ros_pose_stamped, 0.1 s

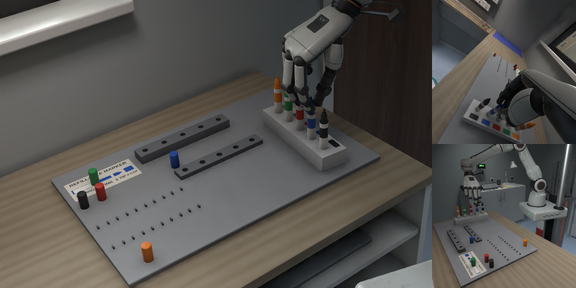R 601 67 148, 2 6 -100, -9 99 6, 5, tips 21 51 176, 34 78 178, 9 77 178, -14 58 89, -30 57 80. Base. Camera -476 557 858, 80 -20 -56, -30 -95 -9
pose: {position: {x: 0.6010, y: 0.0669, z: 0.1484}, orientation: {x: -0.046, y: 0.998, z: 0.028, w: 0.011}}
gripper: {position: 0.0050}
thumb: {thumb_x: 0.0213, thumb_y: 0.0512, thumb_z: 0.1763}
index: {index_x: 0.0336, index_y: 0.0784, index_z: 0.1782}
middle: {middle_x: 0.0092, middle_y: 0.0766, middle_z: 0.1781}
ring: {ring_x: -0.0137, ring_y: 0.0577, ring_z: 0.0889}
little: {little_x: -0.0302, little_y: 0.0566, little_z: 0.0802}
base: {forward: 0.0000, left: 0.0000, turn_left: 0.000}

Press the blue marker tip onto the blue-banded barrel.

pose: {position: {x: 0.6007, y: 0.0668, z: 0.1478}, orientation: {x: -0.046, y: 0.998, z: 0.028, w: 0.011}}
gripper: {position: 0.0020}
thumb: {thumb_x: 0.0212, thumb_y: 0.0531, thumb_z: 0.1761}
index: {index_x: 0.0338, index_y: 0.0775, index_z: 0.1783}
middle: {middle_x: 0.0091, middle_y: 0.0757, middle_z: 0.1777}
ring: {ring_x: -0.0139, ring_y: 0.0581, ring_z: 0.0896}
little: {little_x: -0.0298, little_y: 0.0566, little_z: 0.0800}
base: {forward: -0.0001, left: -0.0001, turn_left: 0.000}
